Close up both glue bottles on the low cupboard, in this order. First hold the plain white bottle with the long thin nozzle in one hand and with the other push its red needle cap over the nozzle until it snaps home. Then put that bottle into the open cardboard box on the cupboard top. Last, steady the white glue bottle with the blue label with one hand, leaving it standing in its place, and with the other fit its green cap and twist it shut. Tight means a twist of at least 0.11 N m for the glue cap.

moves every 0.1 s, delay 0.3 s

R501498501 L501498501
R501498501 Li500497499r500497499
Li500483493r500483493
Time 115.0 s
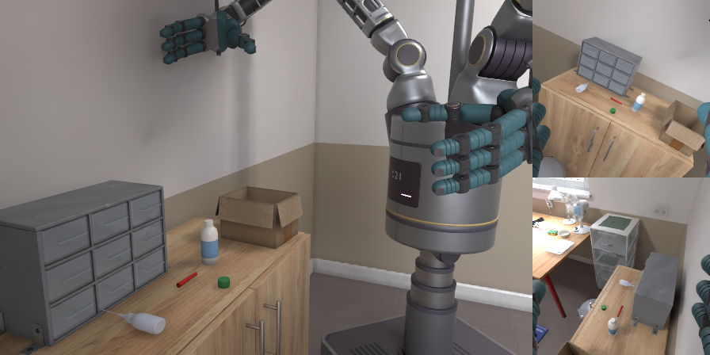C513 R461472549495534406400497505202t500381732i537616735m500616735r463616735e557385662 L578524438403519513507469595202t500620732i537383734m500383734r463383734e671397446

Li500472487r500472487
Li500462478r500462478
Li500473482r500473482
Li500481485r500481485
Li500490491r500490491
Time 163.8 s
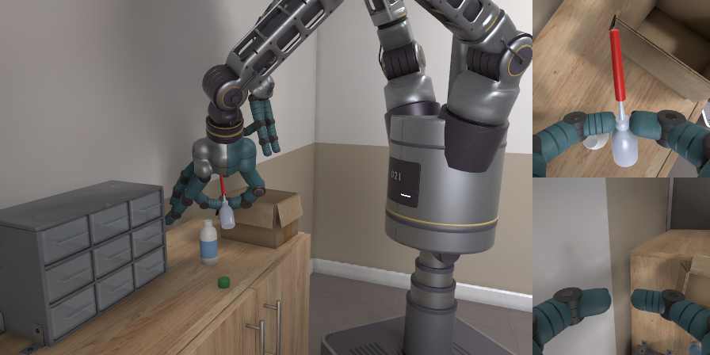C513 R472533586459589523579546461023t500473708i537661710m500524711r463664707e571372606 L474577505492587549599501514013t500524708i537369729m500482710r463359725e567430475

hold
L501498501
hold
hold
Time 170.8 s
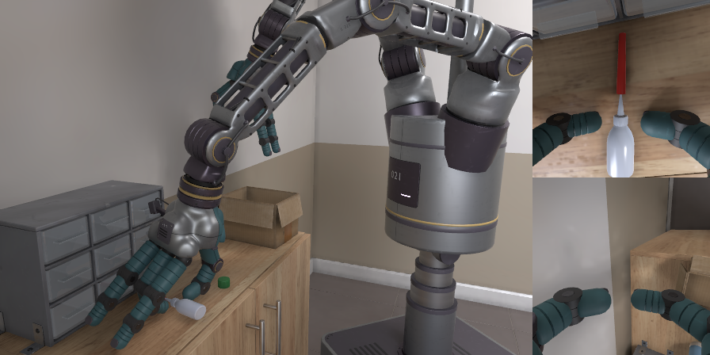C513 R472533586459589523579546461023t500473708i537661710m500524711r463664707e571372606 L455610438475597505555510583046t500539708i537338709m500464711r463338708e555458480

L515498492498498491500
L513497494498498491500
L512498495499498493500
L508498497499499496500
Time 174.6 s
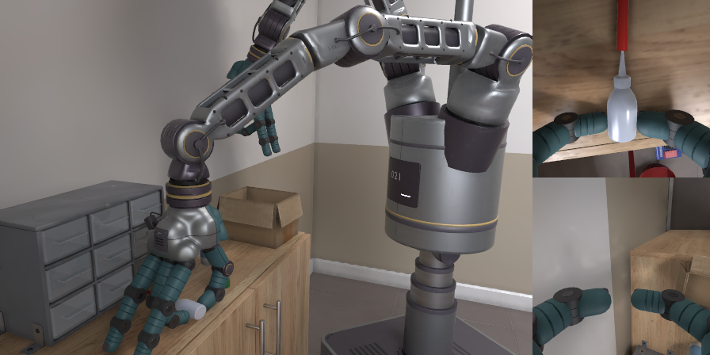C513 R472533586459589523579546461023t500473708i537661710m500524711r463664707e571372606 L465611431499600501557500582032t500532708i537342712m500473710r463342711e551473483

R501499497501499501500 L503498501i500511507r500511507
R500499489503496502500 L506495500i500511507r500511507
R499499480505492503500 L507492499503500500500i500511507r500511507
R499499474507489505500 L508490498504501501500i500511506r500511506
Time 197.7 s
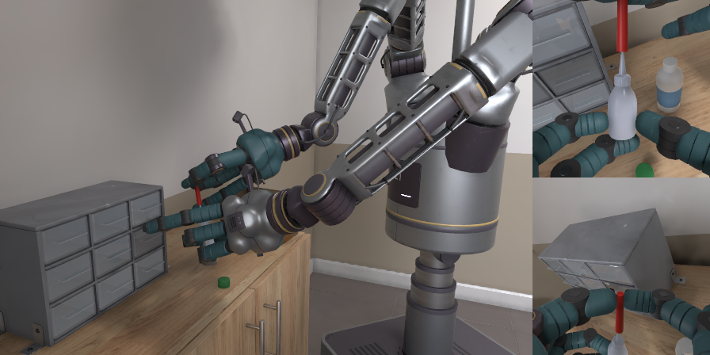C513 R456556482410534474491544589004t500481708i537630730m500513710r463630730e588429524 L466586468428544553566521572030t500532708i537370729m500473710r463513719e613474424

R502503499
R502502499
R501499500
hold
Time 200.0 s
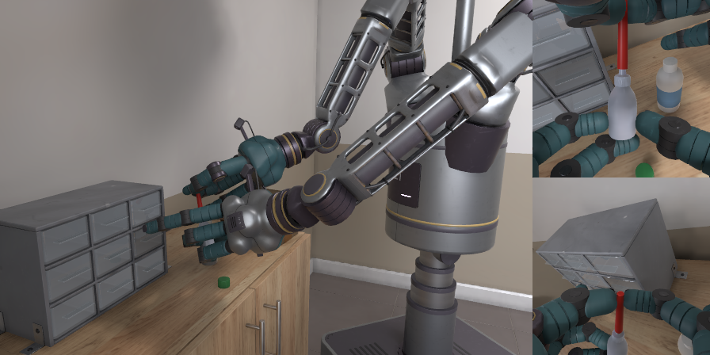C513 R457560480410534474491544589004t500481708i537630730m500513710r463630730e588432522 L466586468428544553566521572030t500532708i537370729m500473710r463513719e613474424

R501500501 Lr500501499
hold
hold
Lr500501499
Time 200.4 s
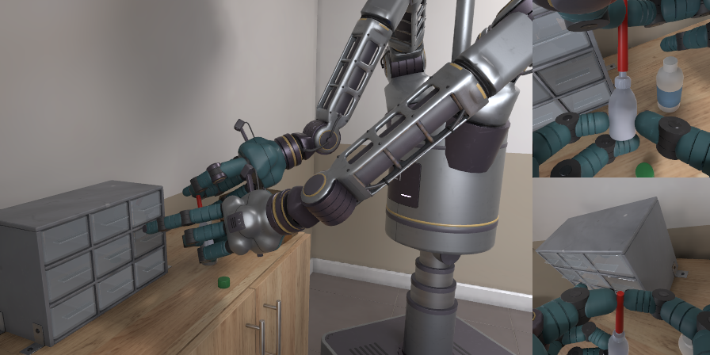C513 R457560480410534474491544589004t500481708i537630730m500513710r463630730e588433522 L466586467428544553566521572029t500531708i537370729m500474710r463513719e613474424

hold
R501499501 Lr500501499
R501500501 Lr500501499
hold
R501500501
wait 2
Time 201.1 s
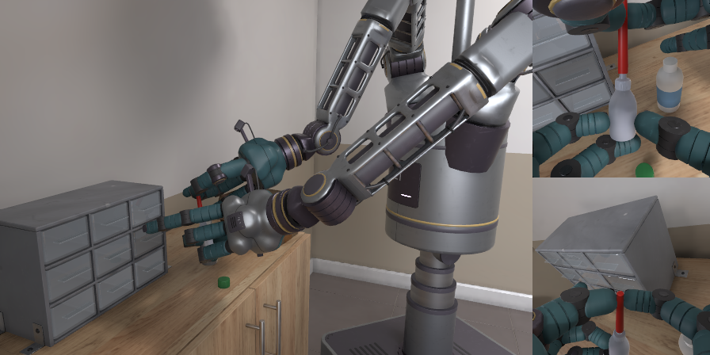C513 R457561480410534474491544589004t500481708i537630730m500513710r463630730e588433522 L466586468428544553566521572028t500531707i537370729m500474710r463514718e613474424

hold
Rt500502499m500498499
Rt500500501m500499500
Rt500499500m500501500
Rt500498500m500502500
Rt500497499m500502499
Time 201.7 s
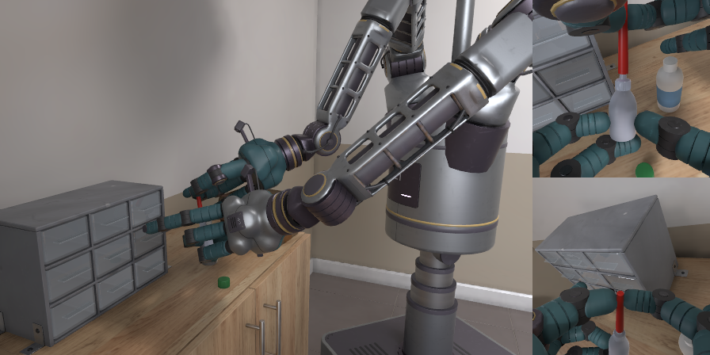C513 R458561480410534474491544589004t500481708i537630730m500514710r463630730e588433521 L466586467428544553566521572028t500531707i537370729m500475709r463514717e613474424

Rt500497500m500503500
Rt500493500i500514492m500508500r500514492
Rt500495500i500522487r500522487
Ri500524485r500525484
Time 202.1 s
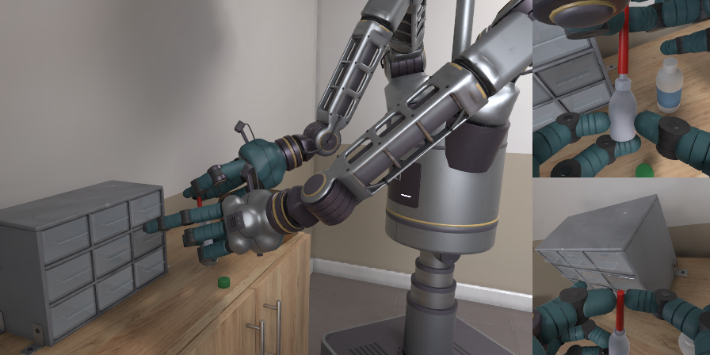C513 R458561480410534474491544589009t500479708i537630730m500516710r463630730e588434521 L466586468428544553566521572028t500531707i537370729m500475709r463514717e613474424

Rt500499500i500519486r500519486
Ri500512490r500513490
Ri500508493r500508493
R500494503
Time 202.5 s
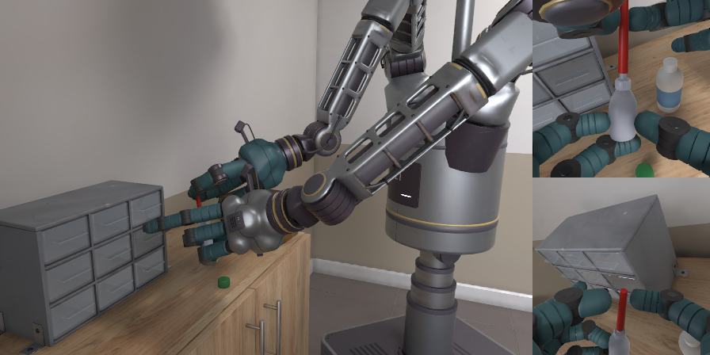C513 R458561480410534474491544589021t500474708i537653716m500523711r463653716e588434521 L466586468428544553566521572028t500531707i537370729m500475709r463514717e613474424

R499487506i500503498r500501499
R497482508
R497480506r500504496
R499483501r500505496
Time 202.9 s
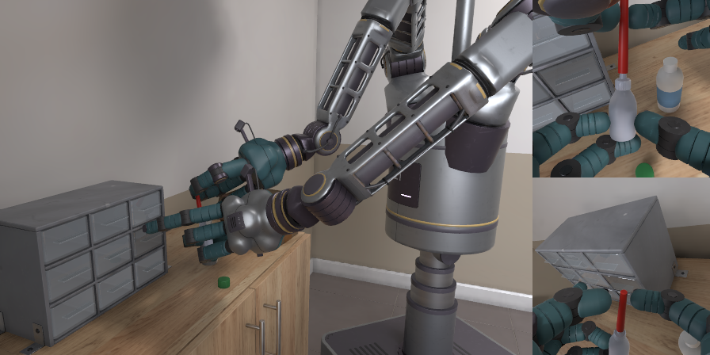C513 R457560480410534474491544589022t500473708i537663708m500523711r463659711e588433522 L466586468428544553566521572028t500531707i537370729m500475709r463514717e613474424

R501488495i500502498
R503492491500500500500i500502498
R503493490r500501499
R503494492i500503497
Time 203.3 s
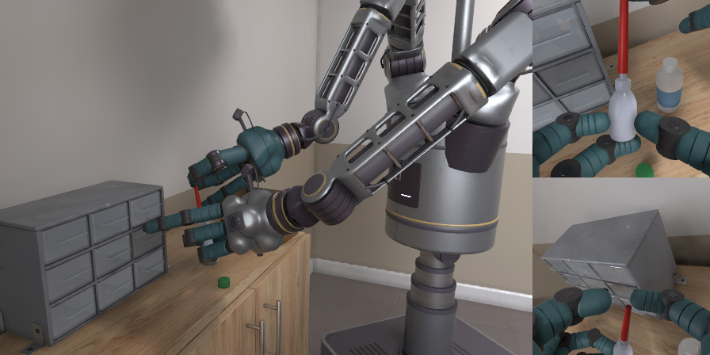C513 R457553481410535473490544589022t500473708i537662708m500523711r463662709e588427524 L466586468428544553566521572028t500531707i537370729m500475709r463514717e613474424

hold
hold
hold
hold
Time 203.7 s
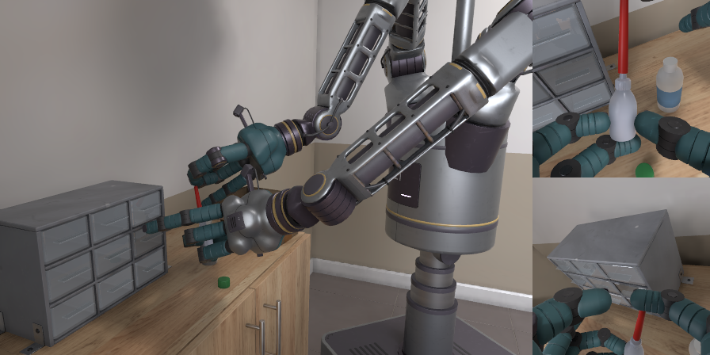C513 R457552477410535474491544589022t500473708i537662709m500523711r463664707e590426524 L466586468428544553566521572028t500531707i537370729m500475709r463514717e613474424

R499500503500499497500
R498501504500498495500
R499501503500498496500
R501501501
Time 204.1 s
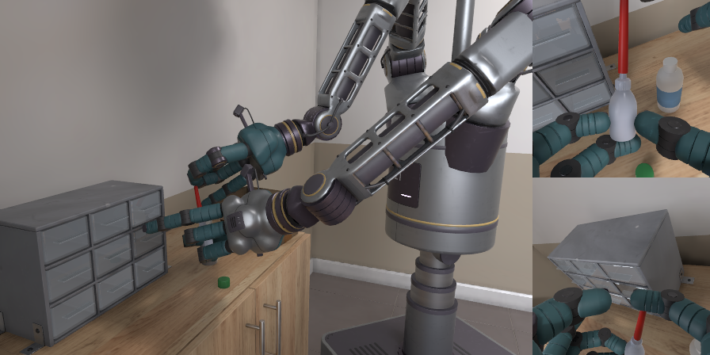C513 R457552477410535473491544589022t500473708i537662709m500523711r463664707e591426524 L466586468428544553566521572028t500531707i537370729m500475709r463514717e613474424

R502502499
R502503498m500501500
R503503498
R503503498
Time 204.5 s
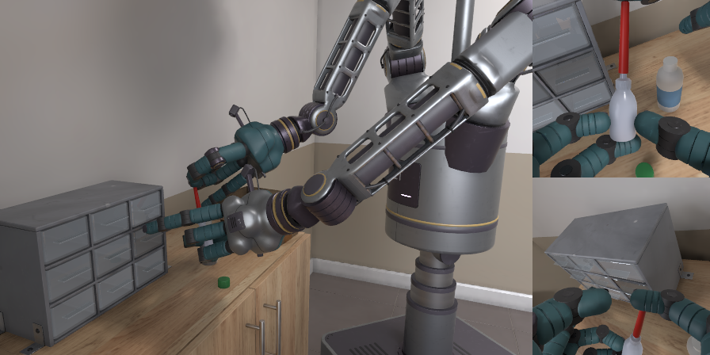C513 R457553477412539472491544589022t500473708i537662709m500523710r463664707e587424526 L466587467428544553566521572027t500531707i537370729m500475709r463515717e613474424

R501497502 L500497502
hold
Rm500500501
hold
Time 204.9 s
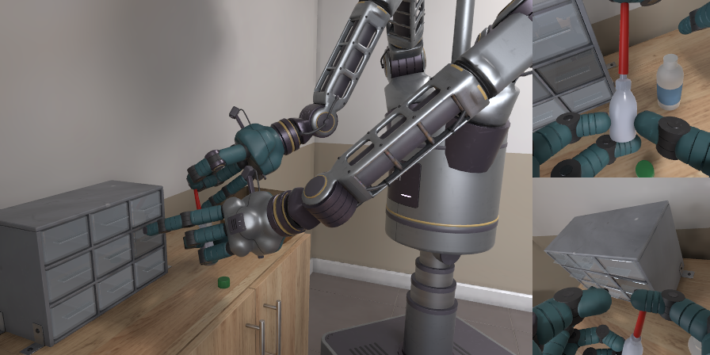C513 R457554477412539472491544590022t500473708i537662709m500524710r463664707e587425526 L466587467428544553566521572027t500530707i537370729m500475709r463515717e613474424

hold
hold
R502499501
R502501500
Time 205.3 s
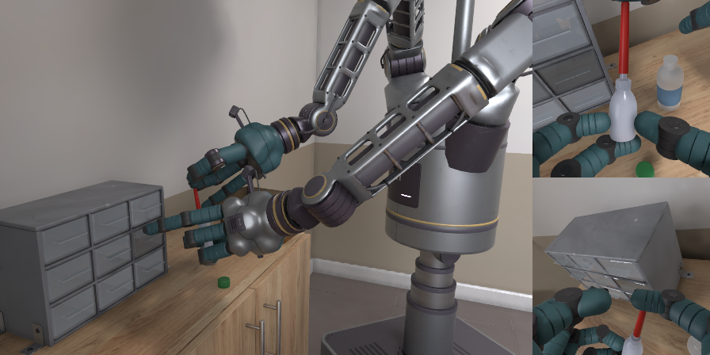C513 R457553477413539472491544589022t500473708i537662709m500524711r463664707e587424526 L466587467428544553566521572027t500530707i537370729m500475709r463515717e613474424

R502503499
R502505498
R503506498
R504506497
R505506497
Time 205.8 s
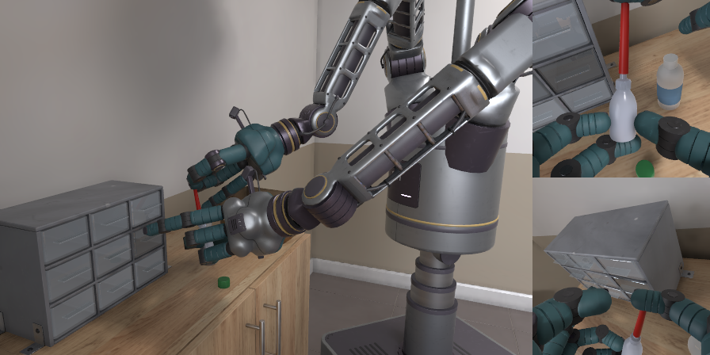C513 R457554477412539472491544589022t500473708i537662709m500524711r463664707e587425526 L466587467428544553566521572027t500530707i537370729m500475709r463515717e613475424

R505508497
R505509497499500500500
R505510496 L498492506
R506510496
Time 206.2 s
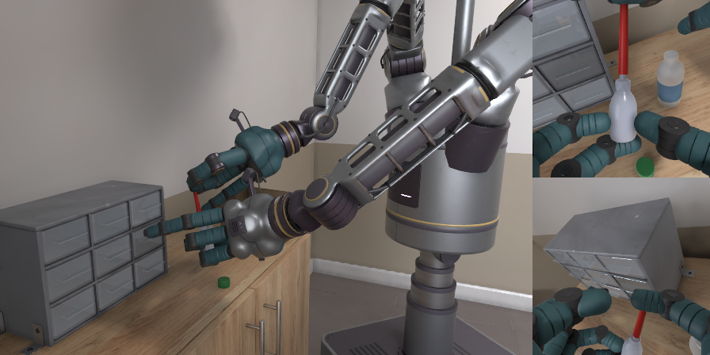C513 R457555476412539472490543590022t500473708i537662709m500524710r463664707e587426525 L467588466427544553566521572027t500530707i537370729m500475709r463515717e614475424

R502497502499500500500 L500497502500500500500
R502495503
hold
hold
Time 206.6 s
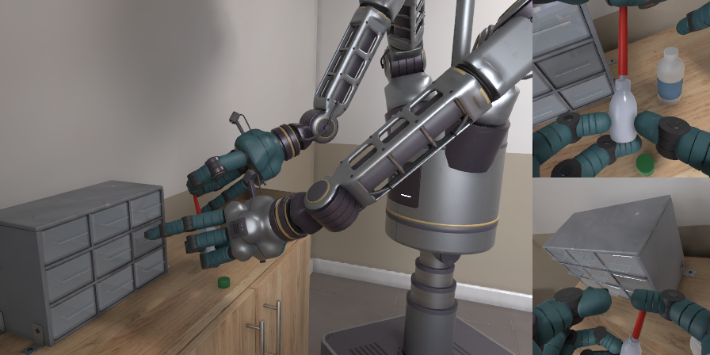C513 R457557475412539472490542590022t500473708i537662709m500524710r463664707e587428524 L467589465427544553566521572027t500530707i537370729m500475709r463515717e614476424

hold
hold
hold
hold
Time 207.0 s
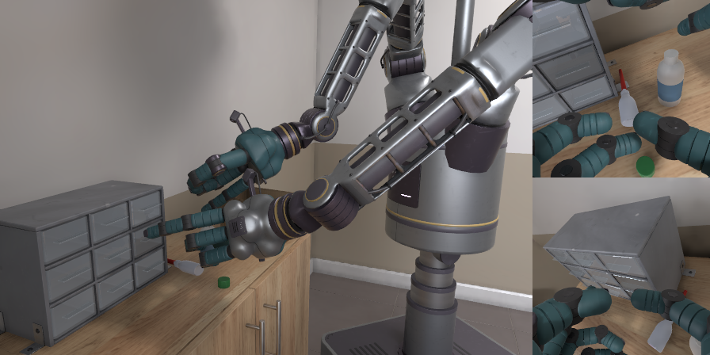C513 R457556476412539471490543590022t500473708i537662709m500524711r463664707e587427525 L467589466427544553566521572024t500529707i537370729m500477709r463515717e614475424

hold
hold
Lt500502502i500499500m500498502r500496503
L501498501t500517516i500492496m500486513r500467519
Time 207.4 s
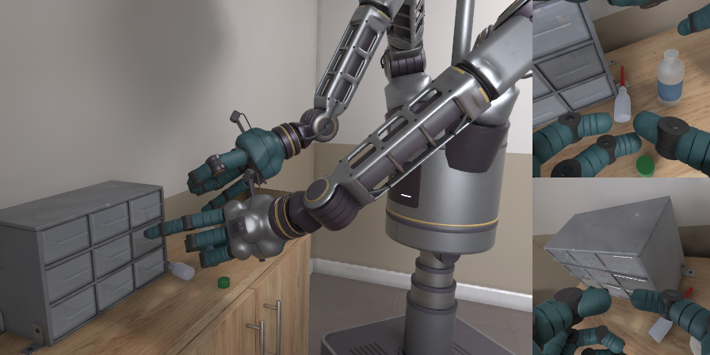C513 R457556476412539472490544589022t500473708i537662709m500524711r463664707e587427525 L467589466427544553566521572024t500529707i537370729m500477709r463515717e614475424

Lt500547528i500480488m500451527r500405526
Lt500575525i500474483m500422525r500350501
Lt500573511i500479485m500425511r500360475
Lt500550499i500483487m500453499r500411465
Lt500521497m500479496r500463476
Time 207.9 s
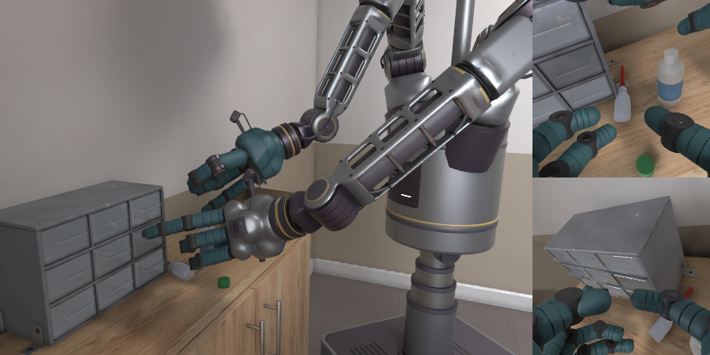C513 R457556476412539472490544589022t500473708i537662709m500524711r463664707e587427525 L467589466427544553566521572080t500556728i537357723m500447730r463458743e614475424

Lt500508498r500485488
Lt500504499
Lt500505499
Lt500503499
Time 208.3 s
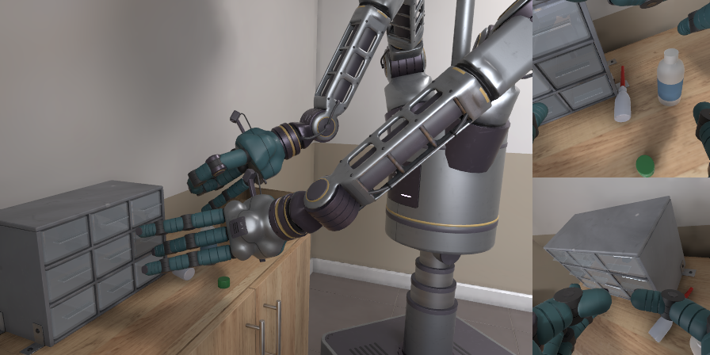C513 R457556476412539472490544589022t500473708i537662709m500524711r463664707e587427525 L467589466427544553566521572202t500615733i537336706m500385735r463341711e614475424

R501495504 Lt500494499m500505500
R500487508 Lt500488500m500511500
R498481515500501498500 Lt500488500m500512500
R494478522501502496500 Lt500491500m500512500
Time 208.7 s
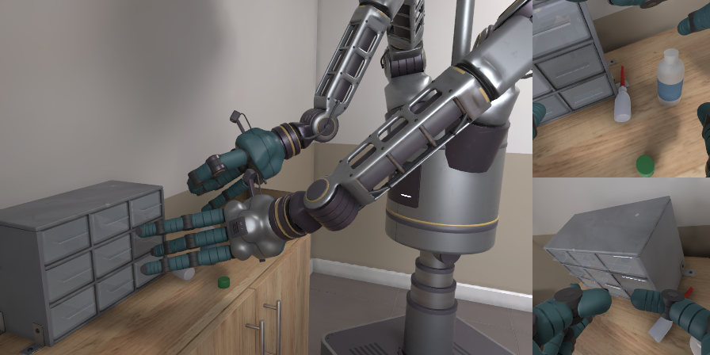C513 R457556476412539472490544589022t500473708i537662709m500524711r463664707e587427525 L467589466428544553566521572202t500619732i537336707m500383734r463336707e614475424

R492482528503504494500 Lt500493500m500512500
R490491530504505491500 Lt500494500m500512500
R491498528505506489500 Lt500494500m500511500
R492500525504506490500 Lt500493499m500512500
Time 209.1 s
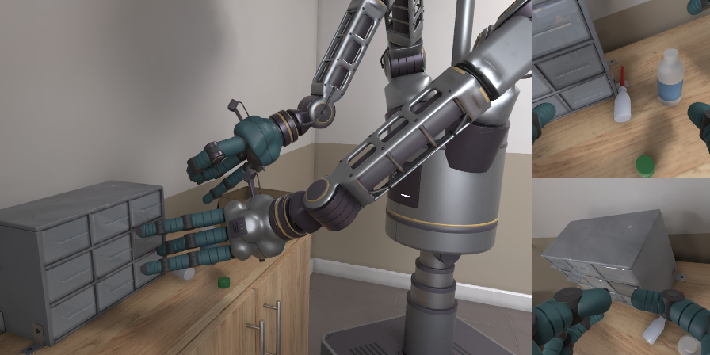C513 R456549483413542474493543590022t500473708i537662709m500524711r463664707e587419529 L467589466428544553566521572179t500605732i537336707m500399735r463336707e614475424

R495500519504505492500 Lt500493499m500512500
R496500516503504494500 Lt500492499m500512500
R498500511502503496500 Lt500491500m500512500
Lt500491500m500512500
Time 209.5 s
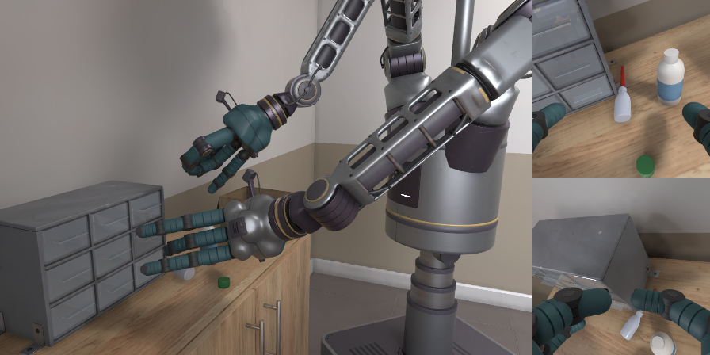C513 R452550494418555483506537593022t500473708i537662709m500524711r463664707e585412534 L467589466428544553566521572156t500598732i537336707m500413735r463336707e614475424

Lt500491500m500512500
Lt500490500m500512500
Lt500490500m500512500
Lt500490500m500512500
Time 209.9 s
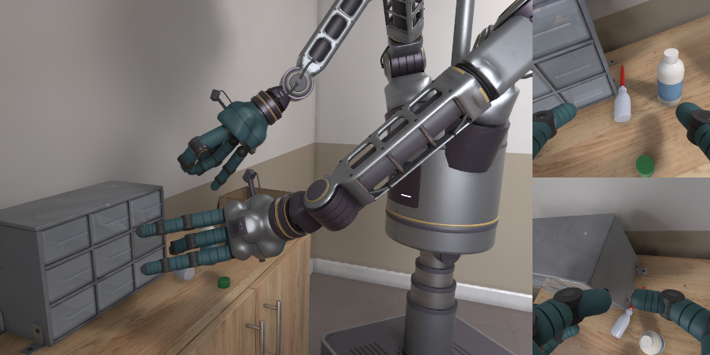C513 R451550497421560487511534593022t500473708i537662709m500524711r463664707e587412534 L467589466428544553566521572133t500588732i537336707m500428735r463336707e614475424

Lt500490500m500512500
Lt500490500m500512500
Lt500490500m500512500
Lt500489500m500512500
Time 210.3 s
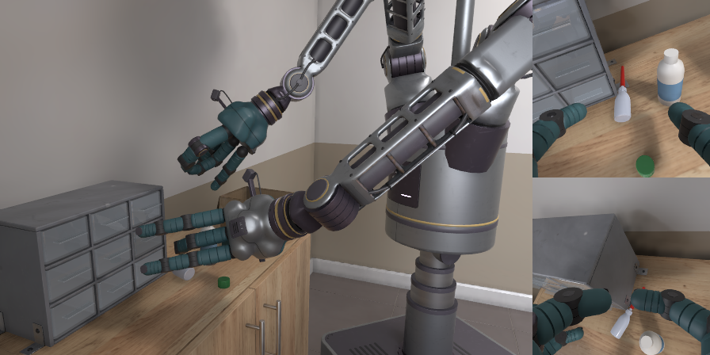C513 R451550497421560487511534593022t500473708i537662709m500524711r463664707e588412533 L467589466428544553566521572108t500578732i537336707m500442735r463336707e614475424

Lt500488500m500510500
Lt500488500m500505500
L499499502500499500500t500488500m500503500
L496503503500496498500t500488500m500502500
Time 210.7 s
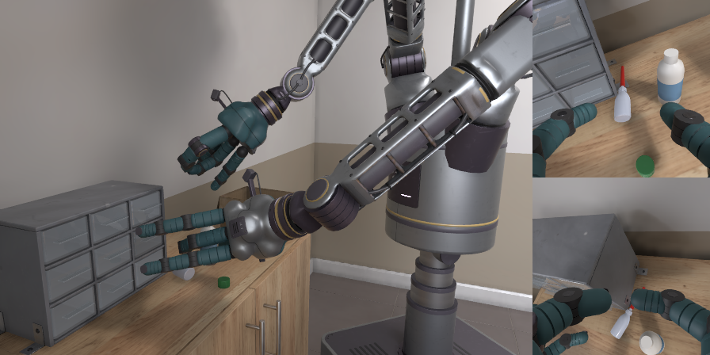C513 R451550497421560487511534593022t500473708i537662709m500524711r463664707e588412533 L467589466428544553566521572082t500566732i537336707m500456735r463336707e614475424

L493507505500493496500t500488500
L491510506500490495500t500488500
L490512507501489495500t500499499i500501500m500503499r500500499
L491512507501490495500t500499500i500500499m500501500r500499499
